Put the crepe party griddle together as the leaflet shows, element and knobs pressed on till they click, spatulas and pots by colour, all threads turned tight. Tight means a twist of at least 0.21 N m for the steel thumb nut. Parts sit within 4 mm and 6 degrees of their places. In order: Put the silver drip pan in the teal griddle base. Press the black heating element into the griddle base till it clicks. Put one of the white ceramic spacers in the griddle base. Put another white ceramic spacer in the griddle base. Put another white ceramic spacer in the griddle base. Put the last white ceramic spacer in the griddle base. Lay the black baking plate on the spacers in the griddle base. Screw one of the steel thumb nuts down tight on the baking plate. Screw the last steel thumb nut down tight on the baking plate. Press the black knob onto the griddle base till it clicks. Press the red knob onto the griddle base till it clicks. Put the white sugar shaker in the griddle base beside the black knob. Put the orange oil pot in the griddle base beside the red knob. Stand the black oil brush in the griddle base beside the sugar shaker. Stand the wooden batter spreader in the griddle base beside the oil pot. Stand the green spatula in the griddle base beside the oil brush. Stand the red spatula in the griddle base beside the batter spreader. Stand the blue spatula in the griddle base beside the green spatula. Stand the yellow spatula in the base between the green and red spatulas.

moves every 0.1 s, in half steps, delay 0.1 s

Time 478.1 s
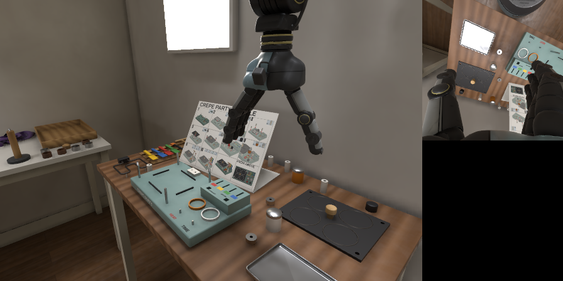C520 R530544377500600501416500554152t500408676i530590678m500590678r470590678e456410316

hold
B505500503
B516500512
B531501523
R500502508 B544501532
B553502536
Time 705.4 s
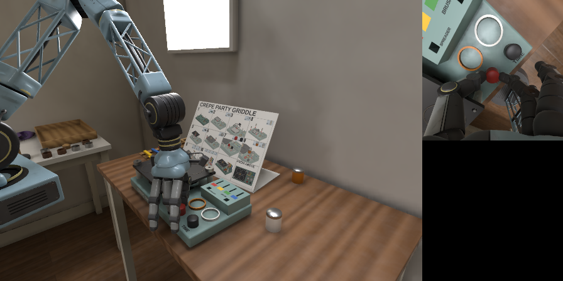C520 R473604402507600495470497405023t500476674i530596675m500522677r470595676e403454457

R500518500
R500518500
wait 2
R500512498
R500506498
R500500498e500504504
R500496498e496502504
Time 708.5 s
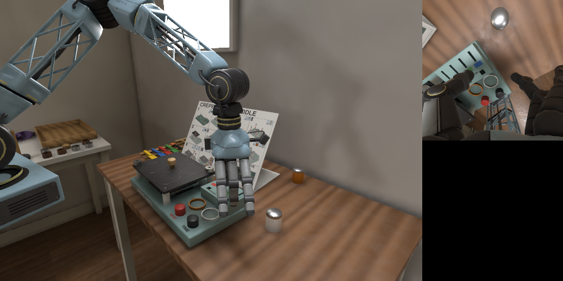C520 R519590397501600498511498401081t500447676i530624657m500551678r470624657e427465449

R608514487502476502500
R598520490500480502500
R574530494500488500500e556554483
R546534495
R520522498
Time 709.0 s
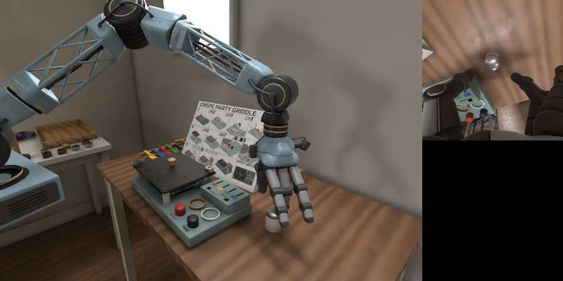C520 R539596394499600498523498403081t500447676i530624657m500551678r470624657e444480443

R506508500
hold
R500500500500500498500
R500502500t500502500m500498500
R500510504t500506500m500495500
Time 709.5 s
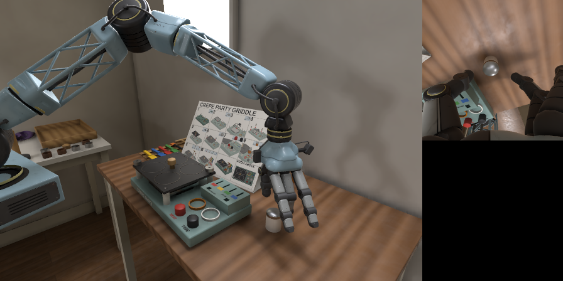C520 R540597394500600498523498403081t500447676i530624657m500551678r470624657e445480442

R500520506500498498500t500509500m500491500
R502528508t500511500m500489500
R500532506t500512500m500488500
R500532502t500512500m500488500
R500528500t500512500m500488500
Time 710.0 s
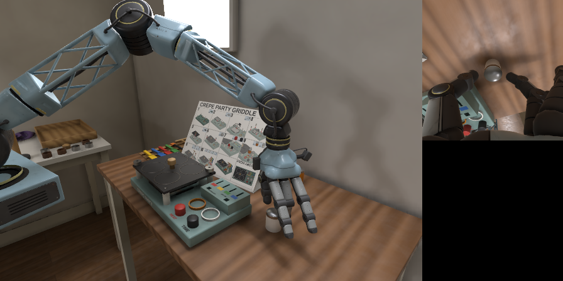C520 R540604396501600498524498403053t500460676i530624657m500537678r470624657e447483443

R500520500t500504500m500498500
R500512500t500504499i500498502m500494499r500498502
R500506498t500507498i500496504m500488497r500494505
Rt500514496i500493506m500477493r500493506
R498498500t500514496i500492506r500492506
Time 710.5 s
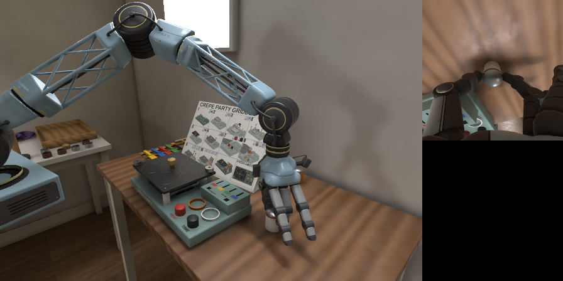C520 R540607396501600498524498403039t500467675i530621660m500529677r470620661e448485443

R498492502t500515496i500492506m500480494r500492506
R500474500i500492506r500492506
R500454500i500492505r500492505
R500428500i500492505r500492505e478472501
R494412500i500492505m500479493r500492505e472464501
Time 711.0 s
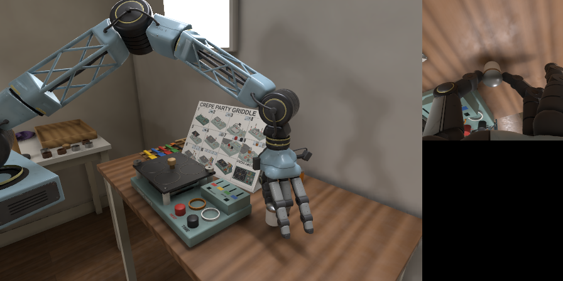C520 R540598396501600498524498403038t500468675i530609669m500529677r470608669e445480443

R470410501500494500500i500492505r500492505e454444501
R440420503500486500500i500492505r500492505e438430503
R412446504500480502500i500491504r500493504
R396472506500476502500
R388492503500472502500i500495502
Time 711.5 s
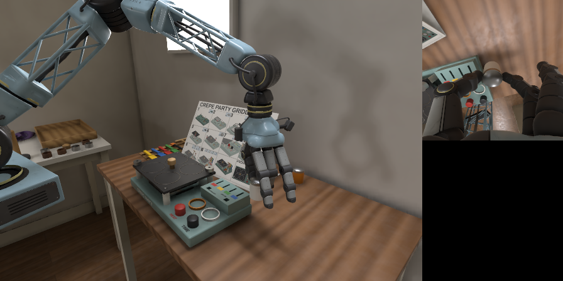C520 R522581397502600499537498407038t500468675i530596675m500529677r470598675e427462443

R388500503500472502500
R394514506500476504500
R406528506498480504500e450466497
R438534503498488502500e476486503
R468534501
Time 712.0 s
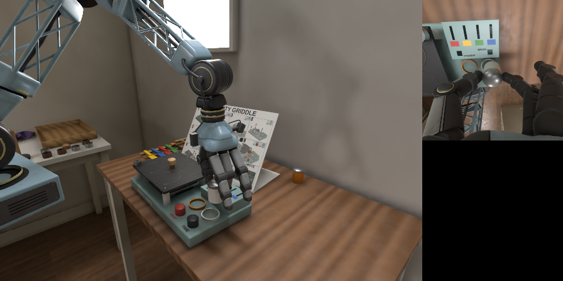C520 R496586398502600498555498417038t500468675i530595676m500529677r470597676e411449441

R488528502
R494518502
R496506502
hold
R500500498
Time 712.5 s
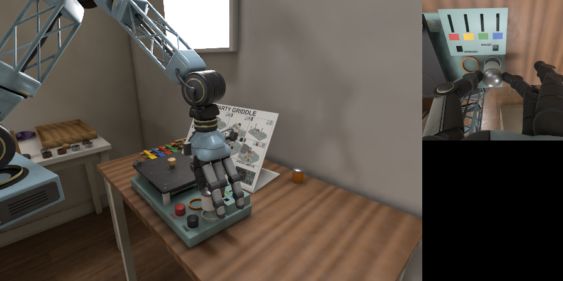C520 R495590398501600498555498417038t500468675i530595676m500529677r470597676e413450441

hold
hold
R502510500
R504520500498500498500
R504522500
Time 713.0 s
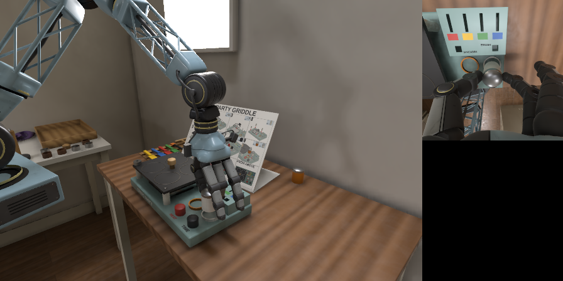C520 R495592398502600498555497417038t500468675i530595676m500529677r470597676e414451442

R500518500500500500500
R498514500
R500514500
R500512500
R500510500
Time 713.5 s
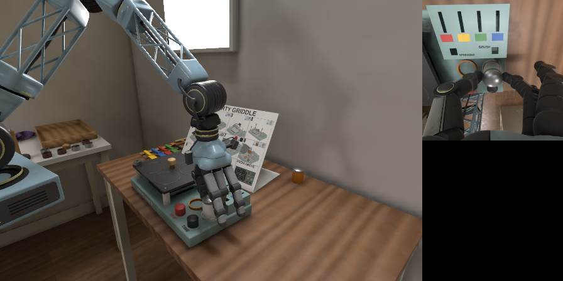C520 R495597398502600498555497417038t500468675i530595676m500529677r470597676e417453442

hold
R498500500
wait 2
R500500500t500510497m500484495r500499500
R500502500t500503499m500494499
Rt500499500m500501500r500501500
R500498500r500501500
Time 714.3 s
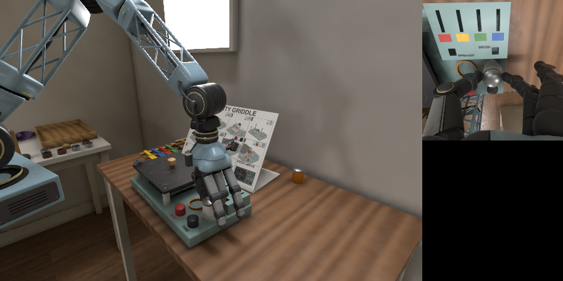C520 R495597398502600498555497417041t500466675i530595676m500531678r470597676e417454442

R500496500t500499500m500501500
R500492500t500499500
R500482500t500497500m500502500
R504474500t500493500i500510495m500508500r500509495
R526474501t500490500i500517491m500511500r500515491
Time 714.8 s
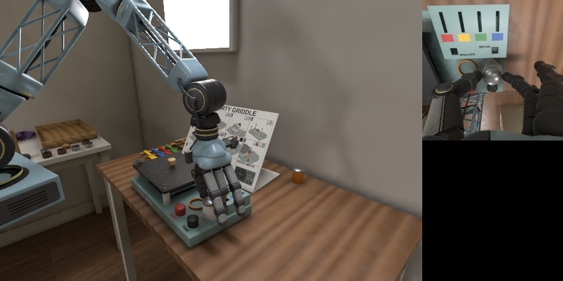C520 R496593398502600498555497417050t500462675i530599674m500535678r470601674e415452442

R556476501t500488500i500517491m500513500r500516490
R588484502t500487500i500516489m500512500r500514490e548538509
R610494503t500489500i500514489m500511500r500513490e566556510
R622502505i500511491r500511491e576564502
R624504503e576566494
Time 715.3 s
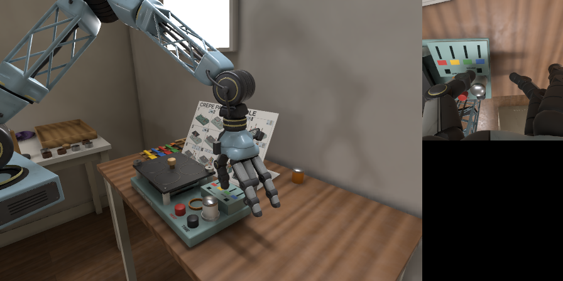C520 R520590399501600497555497417078t500449675i530620660m500550678r470621660e429463443

R622506509502498496500i500504497e574566490
R622508519502496494500
R617508535504492492500r500501499
R609508551506490490500
R596508568508488488500
